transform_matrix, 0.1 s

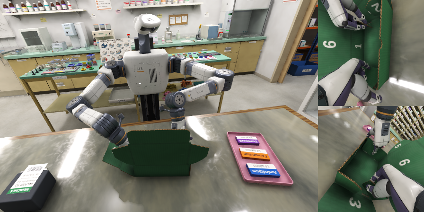R 629 -71 42, 7 1 -100, 22 98 3, 0, tips 18 43 123, 16 55 125, 7 45 63, -10 43 56, -21 42 50. L 594 133 52, 9 55 -83, -71 62 33, 59, tips 15 3 124, 15 -99 125, 7 -43 73, -10 -40 65, -22 -39 59. Base. Camera 1041 -15 569, -84 7 -53, 12 99 -5
right matrix: -0.973 0.220 0.073 0.629 0.221 0.975 0.013 -0.071 -0.068 0.029 -0.997 0.042; gripper: 0.000; thumb: 0.018 0.043 0.123; index: 0.016 0.055 0.125; middle: 0.007 0.045 0.063; ring: -0.010 0.043 0.056; little: -0.021 0.042 0.050
left matrix: -0.702 -0.706 0.094 0.594 -0.553 0.625 0.551 0.133 -0.448 0.335 -0.829 0.052; gripper: 0.059; thumb: 0.015 0.003 0.124; index: 0.015 -0.099 0.125; middle: 0.007 -0.043 0.073; ring: -0.010 -0.040 0.065; little: -0.022 -0.039 0.059
base: 0.000 0.000 0.000

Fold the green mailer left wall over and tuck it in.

right matrix: -0.975 0.221 0.037 0.631 0.221 0.975 -0.001 -0.073 -0.036 0.007 -0.999 0.021; thumb: 0.018 0.063 0.114; index: 0.021 0.035 0.116; ring: -0.010 0.042 0.056; little: -0.021 0.042 0.051
left matrix: -0.805 -0.573 0.156 0.602 -0.425 0.739 0.523 0.140 -0.415 0.354 -0.838 0.049; gripper: 0.058; index: 0.015 -0.097 0.125; middle: 0.007 -0.043 0.075; ring: -0.010 -0.040 0.066; little: -0.021 -0.039 0.059
